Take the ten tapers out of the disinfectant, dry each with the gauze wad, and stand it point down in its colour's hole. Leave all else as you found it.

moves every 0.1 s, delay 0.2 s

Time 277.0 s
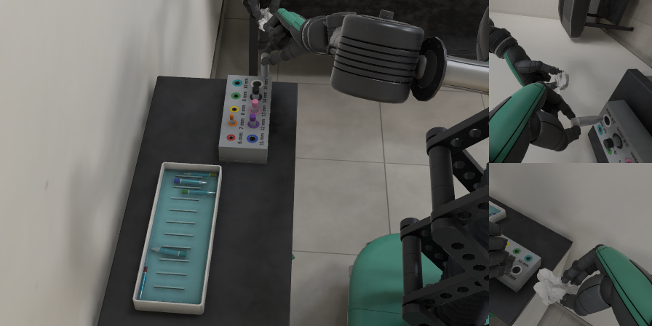C549 R509712535503593463401500490008t511529625i524553626m505551628r490543556l478542551e607646588 L511712504430571508492504400002t515464624i515439625m506455563r490458556l478458551e538631405

hold
hold
hold
hold
hold
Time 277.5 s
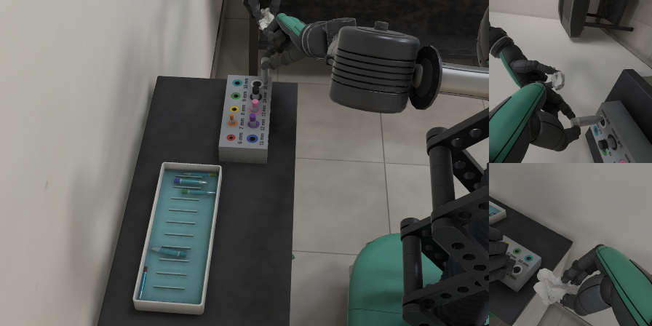C549 R509712535503593463401499490008t511529625i524553626m505551628r490543556l478542551e607646588 L511715504430571509492505400002t515464624i515439625m506455563r490458556l478458551e538634405

L499499499
L497499499501500500500
L495500498502500500500
L495500498503500500500
L495501499
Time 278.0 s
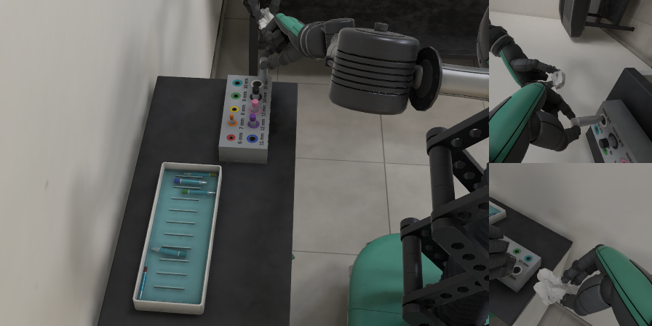C549 R509712535503593463401499490008t511529625i524553626m505551628r490543556l478542551e607646588 L510715504430571509492506400002t515464624i515439625m506455563r490458556l478458551e538634404

L496501500
L496502502
L496502503
L497502502
L498503501
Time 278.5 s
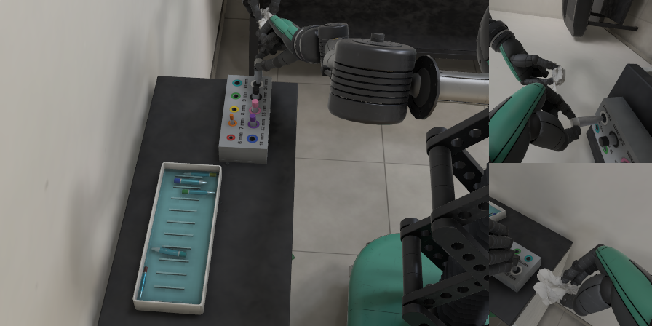C549 R509712535503593463401499490008t511529625i524553626m505551628r490543556l478542551e607646588 L508716504430571511492508401002t515464624i515439625m506455563r490458556l478458551e537637403

L499504501
L500504500
L501504500
L501505499
L501505499
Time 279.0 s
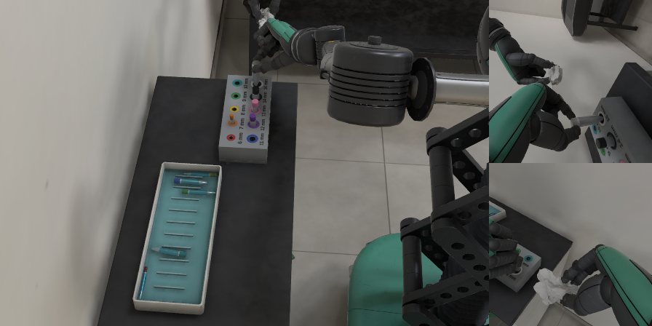C549 R509712535503593463401500490008t511529625i524553626m505551628r490543556l478542551e607646588 L507717505430571511492508401002t515464624i515439625m506455563r490458556l478458551e537639404

L501505499
L501505500
L500506500
L500506500
L501506500
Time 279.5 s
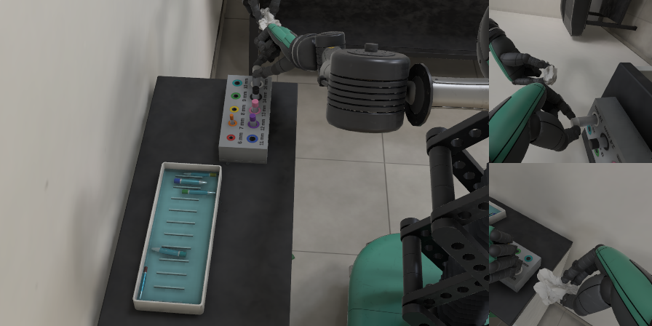C549 R509712535503593463401499490008t511529625i524553626m505551628r490543556l478542551e607646588 L507720505430570511492508401002t515464624i515439625m506455563r490458556l478458551e537641403

L500505500
L500505500e500503502
L500505499e500503502
L501505499e500503501
hold
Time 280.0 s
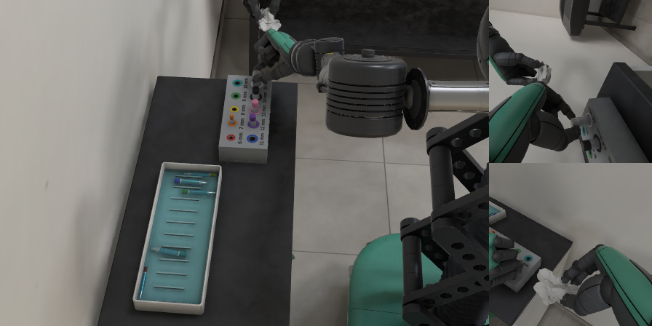C549 R509711535503593463401499490008t511529625i524553626m505551628r490543556l478542551e607646588 L507723505430571511492508401002t515464624i515439625m506455563r490458556l478458551e537644404

L500500500
hold
hold
Lt501491497i502510497r500499500
L500500500t500498500i500502500r500499500
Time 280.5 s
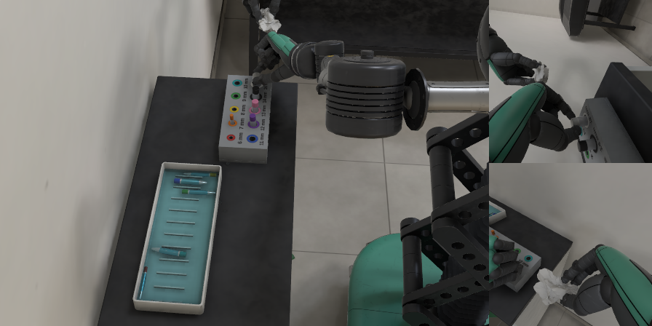C549 R509712535503593463401500490008t511529625i524553626m505551628r490543556l478542551e607646588 L507725505430571511492508401002t515464624i515439625m506455563r490458556l478458551e537644404

Lt500501500i500499500r500501500
Lt500501500i500499500r500501500
Lt500502499i500498499
Lt500502500i500498500
Lt500503500i500496500
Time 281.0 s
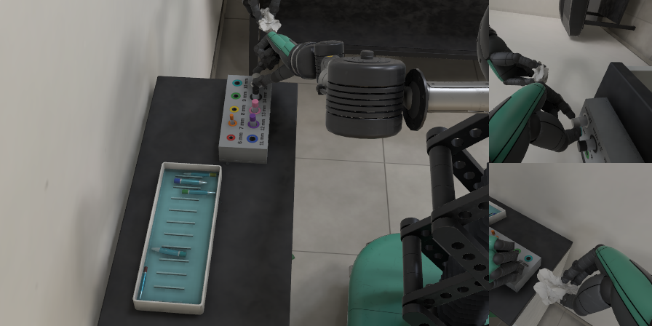C549 R509712535503593463401500490008t511529625i524553626m505551628r490543556l478542551e607646588 L507725505430571511492508401005t515466624i515437625m506455563r490458556l478458551e537645404

Lt500505500i500498500m500500502r500501502l500501501
Lt500505500m500501507r500502503l501503503
Lm500502508r500501506l501502505
L500498500m500501506r500500504
L500492500l500500503
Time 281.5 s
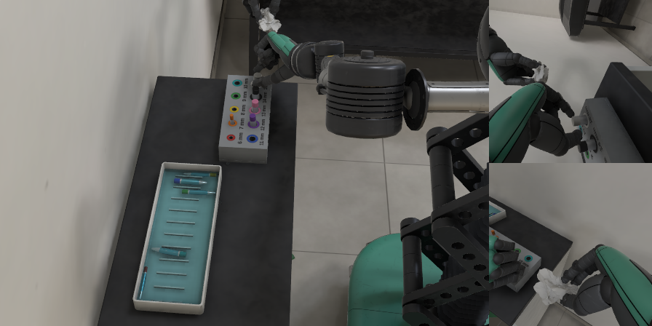C549 R509712535503593463401499490008t511529625i524553626m505551628r490543556l478542551e607646588 L507725505430571511492508401012t515471624i515434625m506456567r490460559l479461553e537645404

L501485500m500500502r500500502
L503479499m500500502r500500502l500500502
L504476499m500500502r500500502
L506476499m500499502r500500502l501500502e503478499
L505481500r500500502
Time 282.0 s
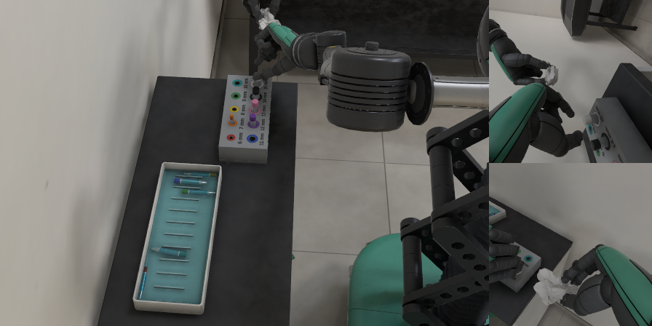C549 R509712535503593463401500490008t511529625i524553626m505551628r490543556l478542551e607646588 L508718504430570511492508401012t515473624i516433625m506457572r490460564l478461558e537641403

L503489500l500500501
hold
Lm500500501
hold
L499500498500498499500t500496500i500502500
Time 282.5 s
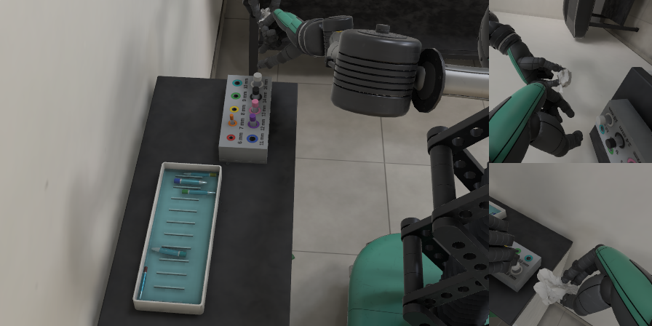C549 R509712535503593463401500490008t511529625i524553626m505551628r490543556l478542551e607645588 L510712504430571511492508401013t515473624i516433625m506456574r490460566l479461559e538634403

L496500492500494496500
L491501484500489492500t500496500i500503500
L484502473500482487500t500497500
Re499500500 L479502465501476483500t500497500i500503500e504487489
L475503459502472481500t500497500
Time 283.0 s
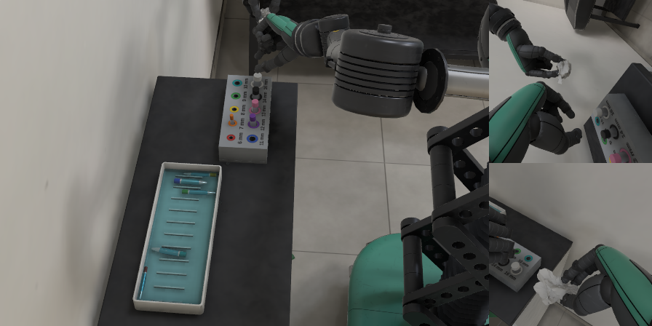C549 R509712535503593463401499490008t511529625i524553626m505551628r490543556l478542551e607645588 L507713499435576503504508400007t515469624i516436625m507456574r490460566l478461559e538633401

L474503456504471480500t500497500i500503500
L473502454506472481500t500497500i500503500
L474502453507474484500t500497500e506499474
L475501453507477487500t500497500i500503500e507502472
L475500453507480488500t499497500i500503500e508510467
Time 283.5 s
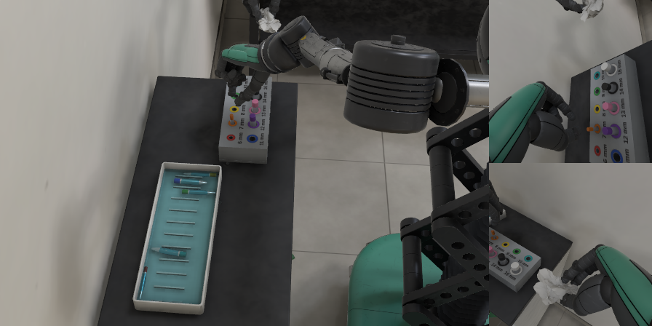C549 R509712535503593463401499490008t511529625i524553626m505551628r490543556l478542551e607645588 L495715477467593485552505415001t515464624i516440625m507456574r490460566l478461559e540629392

L475499452507482490500t499497500i500503500
L474500451508482491500t500496500i501503500
L475500451508483492500t500496500i500503500
L476501453507486493500i500503500
L478503456505494495500i500504500e511514477
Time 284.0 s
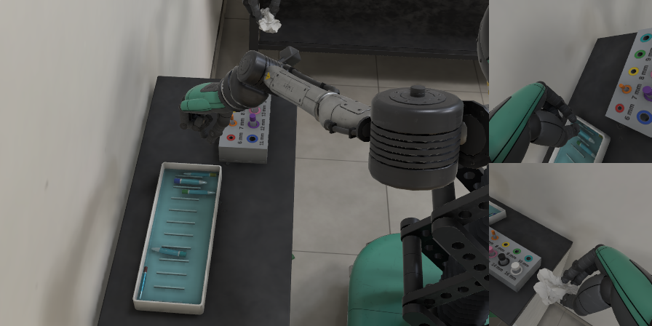C549 R509712535503593463401500490008t511529625i524553626m505551628r490543556l478542551e607645588 L483715452491599491579502439000t515459624i516444625m506456574r490460566l478461559e545633375

L480506461501505499500
L483509466496518503500t500498499i500502499
L486511471493527506500t501494498i501504498m500500498r500500499l501500499
L488513473492532509500m500500497r500500497l501499498
L489513474493534511500m500500497l501500497e508534487
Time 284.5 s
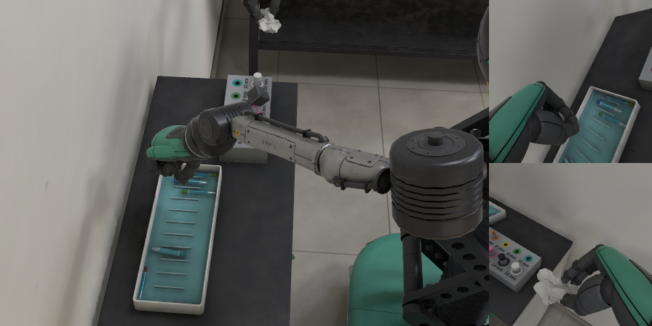C549 R509711535503593463401499490008t511529625i524553626m505551628r490543556l478542551e607645588 L473718432494600494575500434000t515458624i516446625m506456574r490460566l478461559e550639365

L490514473494535512500m500500497r500500497e509543488
L490515471494535512500m500500497r500499498l500500498e510539492
L489513471496534512500r500499498
L490512475498532512500l500499499
L493510481499525510500m500500499
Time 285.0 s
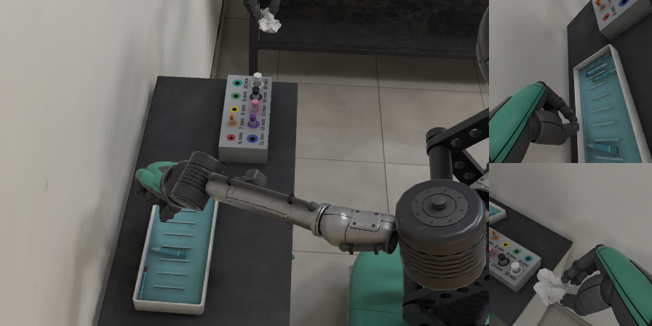C549 R509711535503593463401499490008t511529625i524553626m505551628r490543556l478542551e607646588 L466725419471596493524501403000t515457624i517446625m507456569r490459562l479461556e554655360

L495507488499517507500
L497503494500509504500t500496499
hold
hold
hold
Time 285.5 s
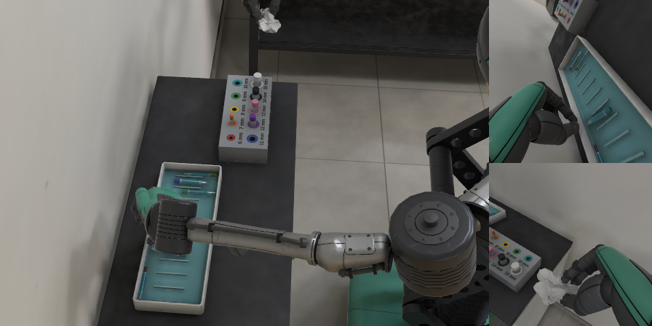C549 R509712535503593463401500490008t511529625i524553626m505551628r490543556l478542551e607645588 L463729412459591505492501400000t515457624i517446625m507456568r490459561l479460555e554663362

hold
L499504501499500499500t500497498i500503499
L498509501498500499500
L499512501
L500511500i501503499
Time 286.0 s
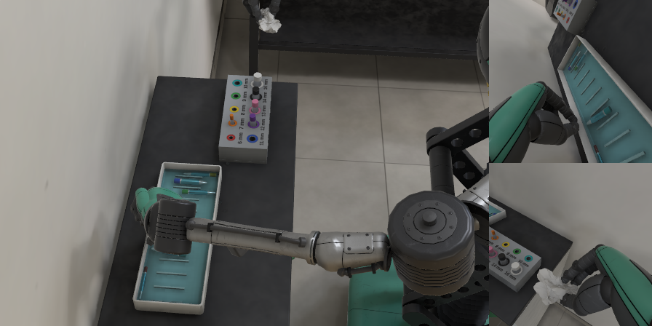C549 R509712535503593463401499490008t511529625i524553626m505551628r490543556l478542551e607645588 L463730412460592504491500400000t515458624i516446625m507456568r490459561l479460555e554663362

L500510500
L500508499
L500506500
L500504499
L502502499t501490497i501509497
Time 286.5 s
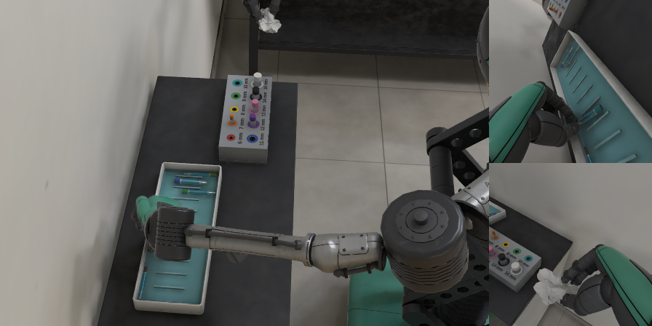C549 R509712535503593463401499490008t511529625i524553626m505551628r490543556l478542551e607645588 L462735412460592503492500400000t515458623i517446625m507456568r490459561l479460555e553666365

L503501498t502484494i502515494m500500498r500499498l500500499
L504500497t502484495i502516494m500500497r500499497l500499498
L504500497t502490497i502510496m500500497
L505500498t501494498i501506498m500499498r500499498l500499498
L505500498
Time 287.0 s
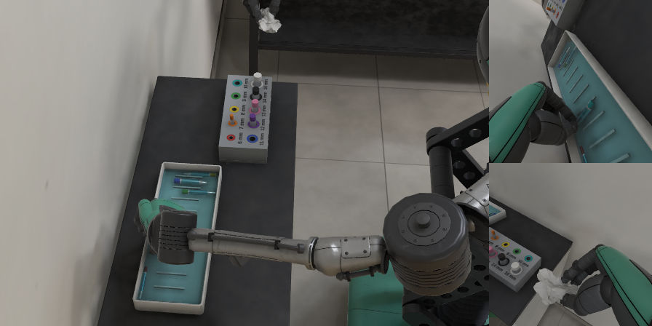C549 R509712535503593463401499490008t511529625i524553626m505551628r490543556l478542551e607645588 L463736411460592503492499400000t514456624i516447625m507456566r490458559l478459554e554666364

L506500498
L507500498e505495493
L508500499
L509499499
L509500500
